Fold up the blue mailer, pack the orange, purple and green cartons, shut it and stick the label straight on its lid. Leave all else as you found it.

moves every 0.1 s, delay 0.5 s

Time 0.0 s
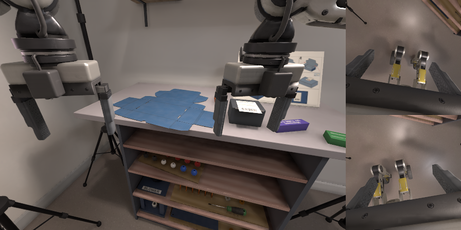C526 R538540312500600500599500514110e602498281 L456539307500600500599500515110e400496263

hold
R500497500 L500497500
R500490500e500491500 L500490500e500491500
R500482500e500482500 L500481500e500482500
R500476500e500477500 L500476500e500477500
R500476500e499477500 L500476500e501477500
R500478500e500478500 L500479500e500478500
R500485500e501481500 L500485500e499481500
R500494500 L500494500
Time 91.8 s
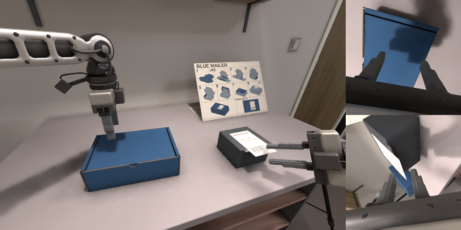C526 R566567329428542555514587452030e630544231 L457557339500600499476501597070e415503280

hold
hold
hold
R500504498
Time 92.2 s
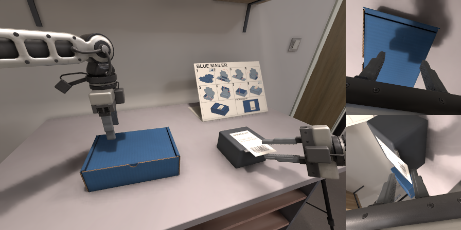C526 R566567331428542555514587452030e630543233 L457557339500600499476501597070e415503280

R500491500
R499475502
R496458505
R491452508 L500500500
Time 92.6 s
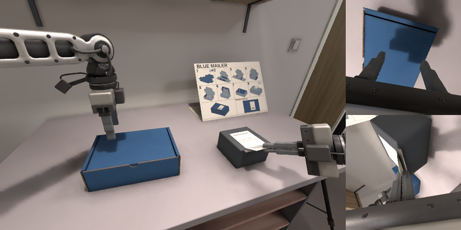C526 R566565331428541556514588454000e630543233 L457557339500600499476501597070e415503280

R478462510
R463478509500501500500
R450494507500502500500
R444502506500503500500
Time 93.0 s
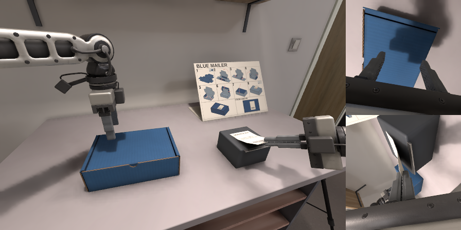C526 R565558332428542555514587452000e630543234 L457557339500600499476501597070e415503280

R441505506500503501500
R440505506e486488549
R440505505500502501500e481486552
R441504503500503500500e474484554
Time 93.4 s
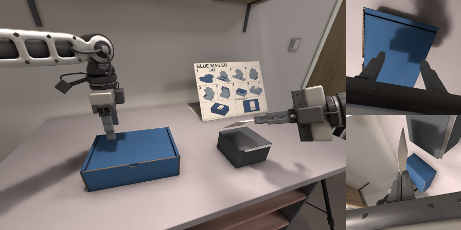C526 R554545335429543556514586452000e630539244 L457557339500600499476501597070e415503280

R442504500
R441502496
R441502493500501501500
R441501490e452495546
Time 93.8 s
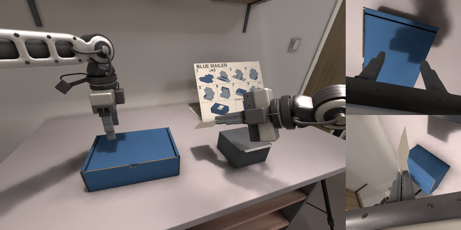C526 R525547338430542558512587451000e624533268 L457558339500600499476501597070e415503280

R442500488e447495541
R444500487e445496535
R463501491e463498521
R486500496e486498507
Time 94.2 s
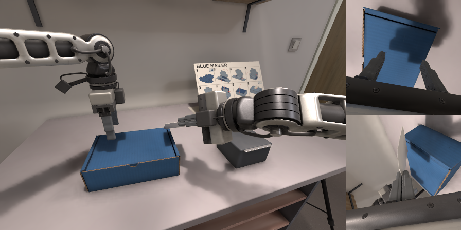C526 R503549337432543559512586451000e613530286 L457557339500600499476501597070e415503280

hold
hold
R500510500 L500500501500501500460
R501520499 L502499503500502500460
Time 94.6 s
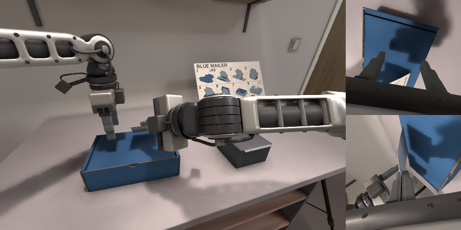C526 R479549332432543559511586451000e591528303 L457557339500600499476501597070e415503280

R502524495 L507499504500501500470
R502523491 L513500504
R502521491 L520502504
R502520494 L526505506
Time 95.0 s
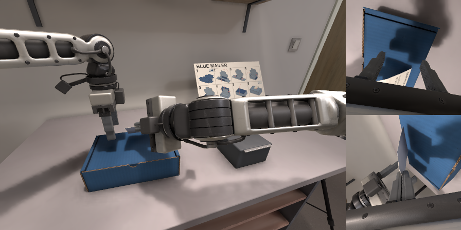C526 R478550332432542560511587451000e587528305 L457558339500600499476501597059e415503280

R501516497e500510501 L529509507
R500513499e500505501 L529514506
R500507500 L522519505
L513522503
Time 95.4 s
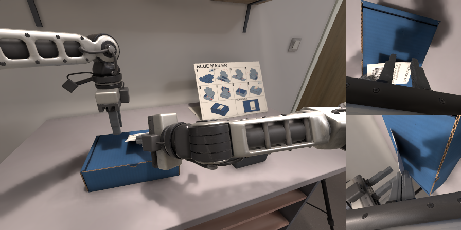C526 R478560329432543560511586451000e587536306 L462558340500600499477501597029e419504283

L505520502
L501515500
L500508500
hold
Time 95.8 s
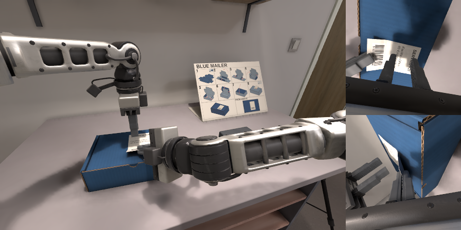C526 R479565328432542560511587451000e587538306 L473562343500600499477501597029e427505286

hold
hold
R500500500500500500510
R500500500500500500509
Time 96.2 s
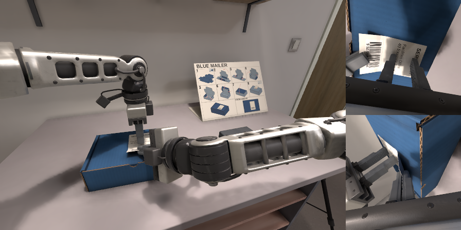C526 R479565328432543560511587451000e587538306 L475569344500600500477500597029e429509289

hold
hold
R501499499
R502498498
R505495495
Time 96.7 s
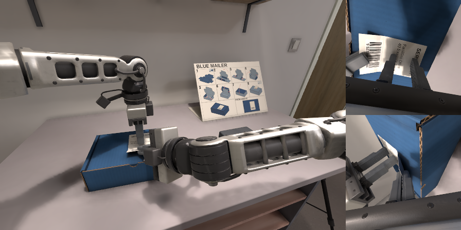C526 R479565328432542560511587451010e587538306 L475569344500600500477500597029e429509289

R510493489
R516488489 L500500499
R520480494 L500493497e501493497
R527475502 L502489488
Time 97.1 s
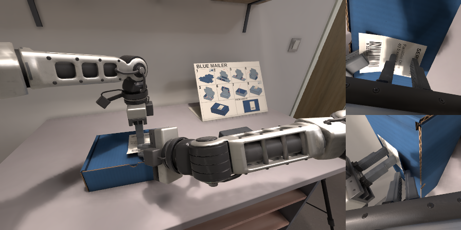C526 R479565327432543560511587451008e588538306 L475569344500600500477500597029e429509289

R536474510 L506491475
R541478518 L506501473
R543481521e539491461 L504510484
R543483522 L501513495
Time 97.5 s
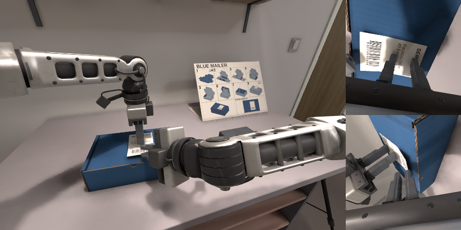C526 R484561323432543560511587451008e594535302 L475568343500600500477500597029e429508288

R543486521 L500510499
R534491516 L500500500
R516496508 L500490500
R503500502 L500485500
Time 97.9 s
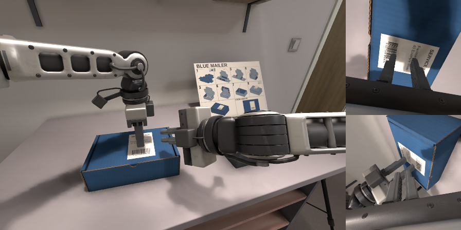C526 R497552327432543560511587451008e607531293 L477566335500600500477500597029e425504285

hold
L500498500
hold
hold
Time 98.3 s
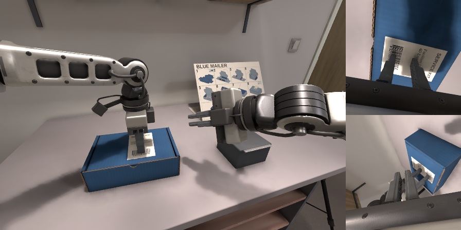C526 R514546336432542560511587451008e619530278 L477569334500600500477500597030e424505286

hold
R509490502500500500540 L491481496500500500540
R518481504500500500540 L480461492
R519478504500500500540 L471453487
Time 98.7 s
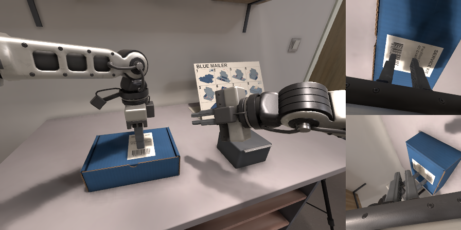C526 R515546336432542560511587451008e619530277 L477565334500600500477501597029e425504285

R513483503500500500523 L465459484
R507490502 L459465484e472487474
L460470485e474490475
L475483490
L491495497
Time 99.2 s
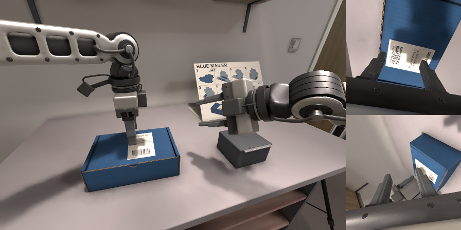C526 R521539337432542560511586451056e621530273 L470552331500600500477500597069e419499280

L499500500
hold
hold
hold
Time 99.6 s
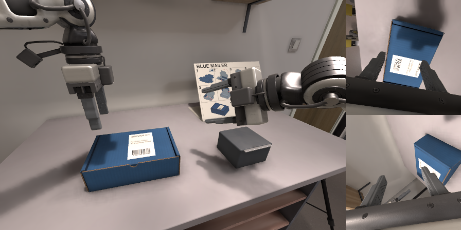C526 R523537338432542560511587451070e622530272 L455540325501600500477500597069e409495270

hold
hold
hold
hold
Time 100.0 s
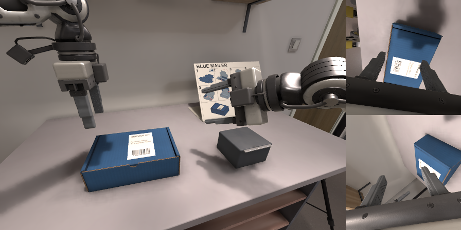C526 R523537338432542560511587451070e622530272 L455540325500600499477501597069e409495270

hold
hold
hold
hold
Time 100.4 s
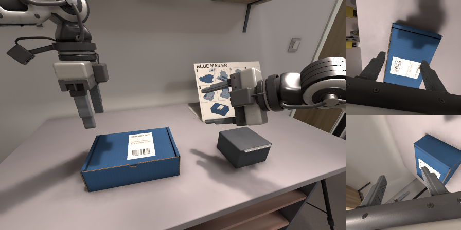C526 R522537338432542560511587451070e622530272 L455540325500600499477501597069e409495270

hold
